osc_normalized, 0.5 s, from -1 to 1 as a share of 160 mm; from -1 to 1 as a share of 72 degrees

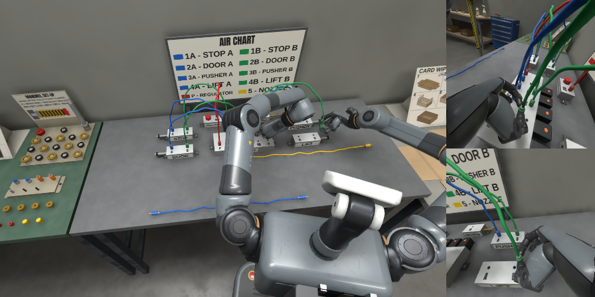R 642 -93 82, -15 66 -74, 99 4 -17, 1, tips 17 34 108, 25 57 109, 6 45 63, -14 43 56. L 599 178 83, 50 45 -74, 78 -60 16, 1, tips 18 -34 108, 25 -58 109, 6 -46 63, -14 -43 56. Base. Camera -162 186 854, 62 13 -77, 17 -98 -3

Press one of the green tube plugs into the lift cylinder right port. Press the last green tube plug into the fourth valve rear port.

[-0.023, 0.112, -0.075, -0.002, -0.002, 0.001, 1.00, -0.010, -0.049, 0.037, 0.000, 0.044, 0.044, 0.000, 0.006, -0.007, 0.000, 0.006, -0.007, 0.089, 0.073, -0.077, 0.000, 0.003, 0.003, 1.00, -0.009, 0.044, 0.028, 0.000, -0.034, 0.031, 0.000, 0.000, -0.013, 0.001, -0.007, -0.007, 0.000, 0.000, 0.000]
